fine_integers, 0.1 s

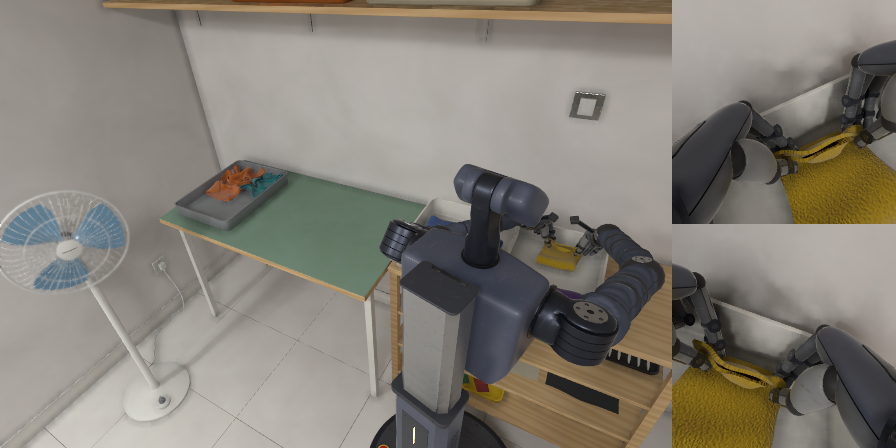R 755 -32 804, 1 32 -95, 99 12 5, 4, tips 13 29 126, 21 49 125, 4 47 126, -12 47 122, -28 49 109. L 740 61 803, 14 -41 -90, -99 -12 -10, 1, tips 14 -34 126, 25 -50 126, 7 -51 127, -10 -43 56, -22 -42 51. Base. Camera -623 -315 1880, 52 61 -60, 71 -70 -9
75542,-3214,80353,-19264,-21847,-3611,396,1349,2923,12580,2095,4921,12522,431,4716,12555,-1203,4747,12188,-2800,4914,10941,74012,6143,80266,21248,-19240,5691,111,1423,-3401,12646,2464,-4969,12550,675,-5054,12667,-994,-4261,5586,-2163,-4194,5064,0,0,0

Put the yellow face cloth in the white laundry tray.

75540,-3194,80080,-19261,-21840,-3602,0,1594,4664,12091,2007,4142,12209,452,4402,12425,-1202,4831,12188,-2798,4999,10940,74101,6181,80035,21262,-19229,5677,0,1630,-5293,12123,2233,-4399,12305,600,-4135,12249,-1061,-4261,5578,-2152,-4178,5107,3,0,3
